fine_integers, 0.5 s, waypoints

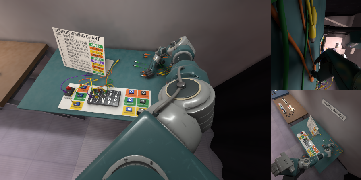R 373 -429 11, 42 67 -62, -82 57 6, 10, tips 13 29 124, 15 65 126, 6 44 74, -10 41 66, -22 39 59. Base. Head -44 64. Camera 96 -48 667, 32 -30 -90, -70 -72 0
37272,-42889,1097,-10391,20547,5800,1043,1298,2901,12374,1506,6510,12588,648,4379,7404,-1020,4055,6591,-2175,3941,5948,0,0,0,-7698,11145

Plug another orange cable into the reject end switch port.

37254,-42974,933,-10395,20647,5803,0,1474,3771,12471,1641,5207,12544,624,4330,7363,-1027,4068,6516,-2152,3943,5951,-1,3,-2,-7687,11143
